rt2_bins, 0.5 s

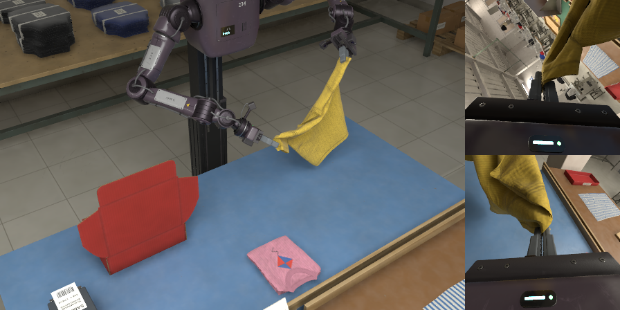R 557 -105 284, 53 69 -49, 84 -35 41, 2. L 552 199 530, 73 -64 -24, 27 59 -76, 3. Base. Camera 1726 -1052 1350, -67 44 -60, 55 83 -1

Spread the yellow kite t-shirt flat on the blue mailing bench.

0 131 99 174 106 109 111 249 133 148 112 140 124 128 242 128 128 128
